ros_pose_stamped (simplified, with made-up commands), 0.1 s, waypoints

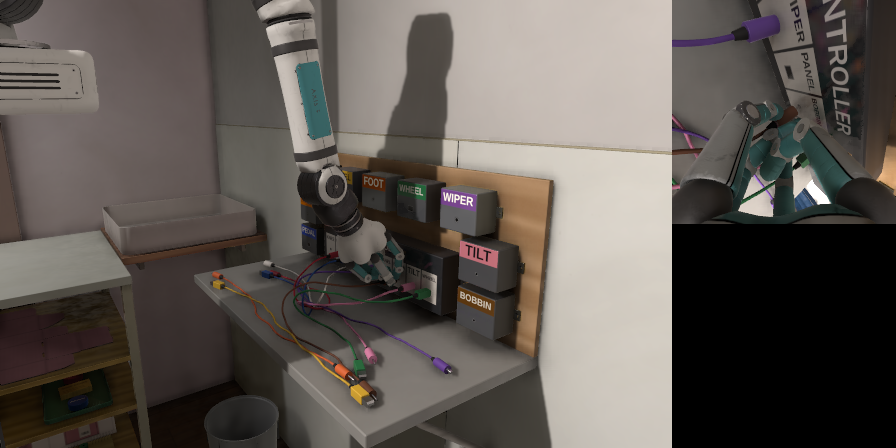R 653 -107 77, 59 1 -81, 27 -95 18, 12, tips 0 -15 148, -20 6 98, 10 13 146, -6 10 146, 10 3 130. Base. Camera 85 -833 415, 51 83 -24, 85 -53 -2
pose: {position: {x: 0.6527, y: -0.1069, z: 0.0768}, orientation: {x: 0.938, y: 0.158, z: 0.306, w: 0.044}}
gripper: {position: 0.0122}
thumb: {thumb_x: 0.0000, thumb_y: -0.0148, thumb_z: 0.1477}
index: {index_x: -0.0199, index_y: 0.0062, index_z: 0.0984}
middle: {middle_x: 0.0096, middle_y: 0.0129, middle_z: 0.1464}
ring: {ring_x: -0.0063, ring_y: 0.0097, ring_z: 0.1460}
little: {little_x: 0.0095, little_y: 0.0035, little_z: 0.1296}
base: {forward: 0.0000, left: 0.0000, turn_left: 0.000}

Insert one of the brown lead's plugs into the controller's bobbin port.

pose: {position: {x: 0.6540, y: -0.1069, z: 0.0781}, orientation: {x: 0.938, y: 0.157, z: 0.307, w: 0.044}}
gripper: {position: 0.0000}
thumb: {thumb_x: 0.0000, thumb_y: -0.0082, thumb_z: 0.1440}
index: {index_x: -0.0199, index_y: 0.0061, index_z: 0.0987}
middle: {middle_x: 0.0085, middle_y: 0.0122, middle_z: 0.1462}
ring: {ring_x: -0.0039, ring_y: 0.0025, ring_z: 0.1422}
little: {little_x: 0.0095, little_y: 0.0034, little_z: 0.1296}
base: {forward: 0.0000, left: -0.0003, turn_left: -0.001}
